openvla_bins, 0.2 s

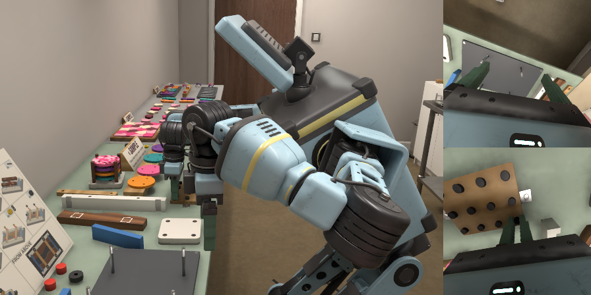R -149 152 1360, -2 95 32, -4 32 -95, 12. L -27 152 810, -1 95 31, 10 31 -94, 110. Base. Camera 604, 2 -95 -32

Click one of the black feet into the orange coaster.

128 121 126 128 128 128 0 128 128 128 128 128 128 255 128 128 128
